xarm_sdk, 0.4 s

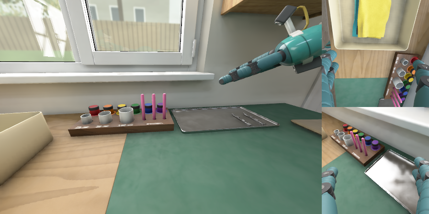R 451 -269 201, 67 53 -52, 62 -78 -1, 126, tips 0 -75 146, 12 74 147, -12 74 147. L 390 303 263, 18 -1 -98, 98 0 18, 126, tips 0 76 145, 12 -74 146, -12 -74 147. Base. Head -12 22. Camera 199 -19 233, 91 -19 -37, -21 -98 0
right.set_servo_cartesian([451.3, -269.1, 201.2, -179.4, -58.8, 37.9])
right.set_gripper_position(850)
right.move_thumb(0.0, -75.5, 145.6)
right.move_index(11.5, 74.2, 146.6)
right.move_middle(-11.5, 73.9, 146.8)
left.set_servo_cartesian([390.3, 302.7, 263.2, 169.9, 0.4, 89.8])
left.set_gripper_position(850)
left.move_thumb(0.0, 75.5, 145.4)
left.move_index(11.5, -73.7, 146.3)
left.move_middle(-11.5, -73.7, 146.7)
base.move(0.0, 0.0, 0.0)
head.move(-12.0, 22.0)

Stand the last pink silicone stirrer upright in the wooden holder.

finish()
